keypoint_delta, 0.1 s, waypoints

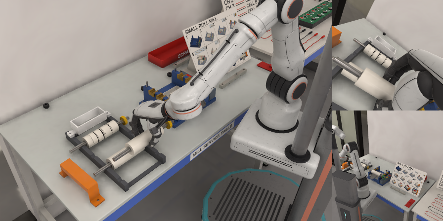R -77 842 890, -10 99 10, -70 -14 70, 43, tips 21 34 177, 34 98 178, 9 99 178, -14 61 79, -31 59 72. Base. Camera 1762, 0 63 78, 100 0 0

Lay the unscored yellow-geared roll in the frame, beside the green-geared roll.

R509442670558472441582516418t502530492i498486496m499486495r499501500l501500501 B500499500
